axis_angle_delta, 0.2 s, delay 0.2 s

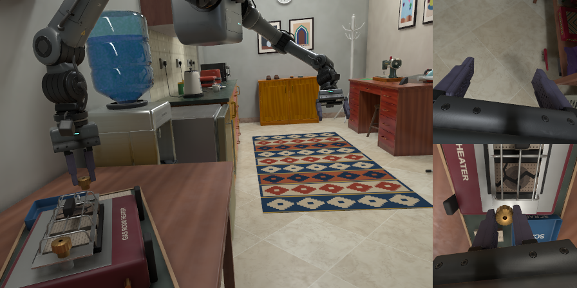R -121 -643 148, 0 0 -100, -67 -74 0, 27. L 443 139 139, 14 -73 -67, -99 -17 -3, 94. Base. Camera 403 -1167 378, -33 91 -25, 94 32 -8

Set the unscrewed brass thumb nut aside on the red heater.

right position: 6.0 1.9 -0.8; rotation: 0.02 0.00 -1.00 9.5; gripper: 1.7
left position: 0.0 0.0 0.0
base: 0.0 0.0 0.0
